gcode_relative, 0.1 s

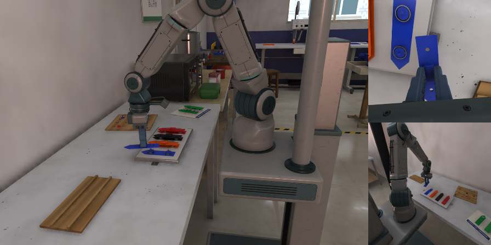R 446 97 85, 0 0 -100, -24 97 0, 13. Base. Camera 127 945 499, 18 -92 -36, -98 -18 -3

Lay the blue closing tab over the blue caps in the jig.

G91 G1 X-9.9 Y-15.3 Z-2.1 A-0.1 B-0.3 C-2.9 S0.0
